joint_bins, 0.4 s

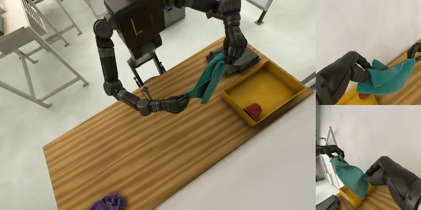R joints 33 25 -24 86 113 -39 -16, 551 -56 1105, 1 96 -27, 83 14 54, 0, tips 15 39 125, 18 52 126, 4 51 125, -12 47 122, -27 49 109. L joints 64 44 -36 107 60 -70 33, 553 161 1214, 28 -35 -89, -89 25 -38, 2, tips 11 -40 123, 20 -56 125, 3 -59 127, -13 -49 121, -28 -51 109. Torso joints 372. Base. Camera 813 -283 1786, -41 11 -91, 53 84 -14

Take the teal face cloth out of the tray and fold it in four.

136 139 126 141 113 132 128 0 128 128 128 128 128 128 128 128 128 128 128 128 128 128 128 107 135 141 121 156 152 109 0 128 128 128 128 128 128 128 128 128 128 128 128 128 128 128 128 128 128 128
